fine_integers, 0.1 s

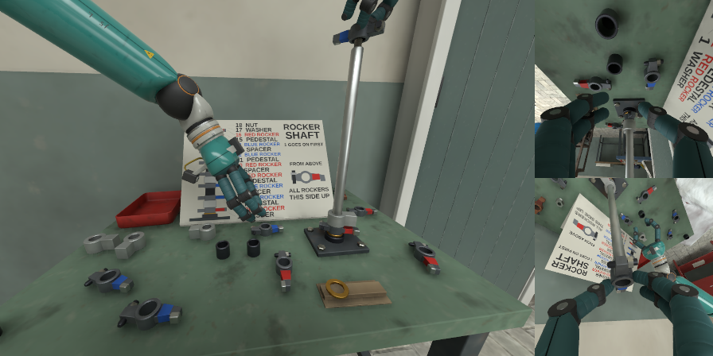R 514 -191 408, 33 51 -79, -76 64 10, 27, tips 0 -21 146, 12 18 145, -12 28 146. L 512 -19 97, -7 -52 -85, 99 -12 -1, 37, tips 0 27 145, 12 -27 146, -12 -27 146. Base. Head -6 17. Camera 188 -9 252, 95 -10 -29, -10 -99 0
51387,-19111,40817,-10402,23297,4781,2688,0,-2104,14596,1152,1779,14496,-1151,2809,14634,51191,-1888,9684,20325,18050,-5914,3706,0,2733,14485,1152,-2688,14588,-1152,-2678,14628,0,0,0,-1007,2909

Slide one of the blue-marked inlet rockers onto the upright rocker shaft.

51406,-19087,39342,-10408,23310,4766,1221,0,-762,14131,1151,239,13911,-1151,2831,14635,50671,2082,8017,21167,17284,-6159,3515,0,2724,14513,1151,-2697,14622,-1152,-2630,14663,-1,-2,0,-1000,2919
